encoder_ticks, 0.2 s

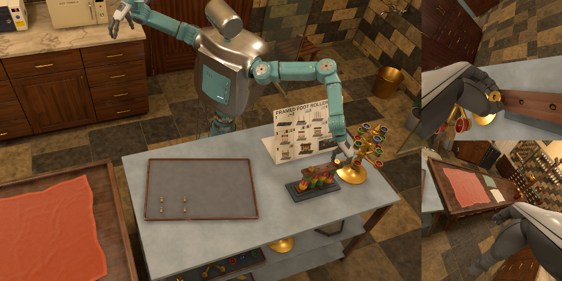R joints 122 58 -54 93 84 -115 31, 445 -363 1315, 0 0 -100, 100 0 0, 96, tips 15 -12 123, 21 106 124, 4 106 125. L joints 64 126 -81 90 80 -62 77, 141 765 994, 3 -13 -99, 21 -97 13, 21, tips 16 -28 125, 24 -64 125, 6 -64 125. Torso joints 291. Base. Camera 1384 905 2281, -54 -39 -75, -64 76 7
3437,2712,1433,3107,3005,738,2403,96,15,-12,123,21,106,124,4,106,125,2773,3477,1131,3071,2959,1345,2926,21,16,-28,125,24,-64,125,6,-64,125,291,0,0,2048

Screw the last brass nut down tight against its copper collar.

3438,2712,1433,3106,3004,738,2403,96,15,-12,123,21,106,124,4,106,125,2863,3513,1081,3059,3032,1458,2548,6,15,-40,122,23,-59,124,6,-59,124,291,0,0,2048
